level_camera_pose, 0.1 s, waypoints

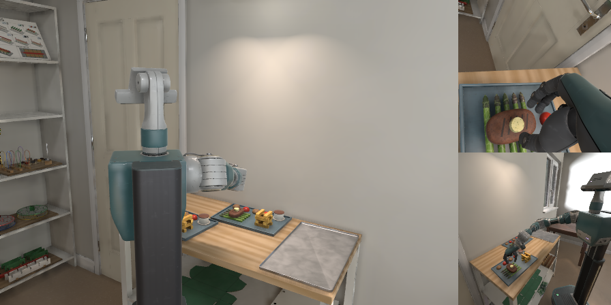R -310 589 1540, -2 100 0, -25 0 97, 37, tips 15 19 125, 24 71 126, 6 71 125, -10 41 62, -22 40 56. Base. Camera 691, 1 22 98, 100 -3 0
R422647635498600500475500597037t500500500i500500500m500500500r500500500l500500500 B500500500

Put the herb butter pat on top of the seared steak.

R420641630498600499475500597055t500489500i500513500m500512500r500500501
